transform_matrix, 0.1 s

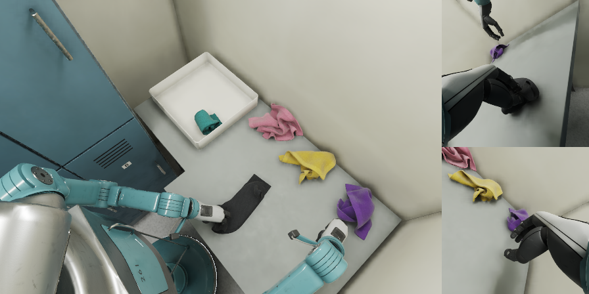R 582 -285 908, 0 0 -100, 100 -1 0, 29, tips 15 25 124, 21 69 125, 4 69 125. L 362 -22 831, 9 -8 -99, -76 64 -12, 3, tips 16 -41 124, 24 -59 126, 5 -61 125. Base. Camera 323 -181 1744, 23 37 -90, 76 -64 -7
right matrix: 0.006 1.000 0.001 0.582 1.000 -0.006 0.003 -0.285 0.003 0.001 -1.000 0.908; gripper: 0.029; thumb: 0.015 0.025 0.124; index: 0.021 0.069 0.125; middle: 0.004 0.069 0.125
left matrix: -0.644 -0.759 0.092 0.362 -0.765 0.639 -0.084 -0.022 0.005 -0.125 -0.992 0.831; gripper: 0.003; thumb: 0.016 -0.041 0.124; index: 0.024 -0.059 0.126; middle: 0.005 -0.061 0.125
base: 0.000 0.000 0.000

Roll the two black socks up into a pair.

left matrix: -0.601 -0.799 0.019 0.365 -0.799 0.601 -0.029 -0.022 0.011 -0.033 -0.999 0.837; gripper: 0.000; thumb: 0.018 -0.068 0.111; index: 0.020 -0.040 0.118; middle: 0.005 -0.053 0.122
